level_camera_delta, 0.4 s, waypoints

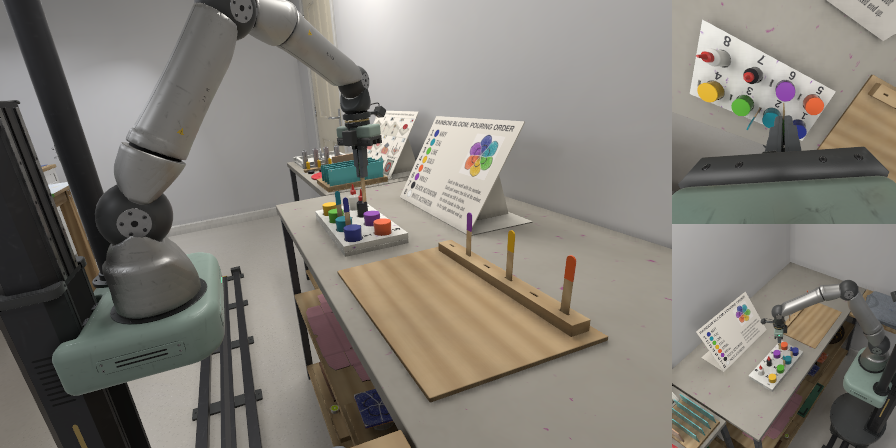R 45 207 975, 0 100 0, 73 0 -69, 2. Base. Camera 383, -4 33 94, 99 11 0

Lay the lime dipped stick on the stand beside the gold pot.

R439501567500542500498 B500500500
